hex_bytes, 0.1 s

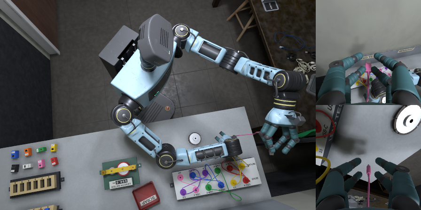R 381 1083 68, 18 97 19, -72 0 69, 30, tips 18 -23 131, 19 23 131, -19 22 131, -19 -23 131. L 399 649 20, -7 42 -91, -100 -1 7, 23, tips 19 20 131, 19 -19 131, -19 -13 131, -19 14 131. Base. Camera 1209, 0 97 25, 100 0 0

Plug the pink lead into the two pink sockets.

7FE7F48097F57FD7DEBAF800800800800800800800800800800800800800800800800800800CA1800800800800800800800800800800800800800800800
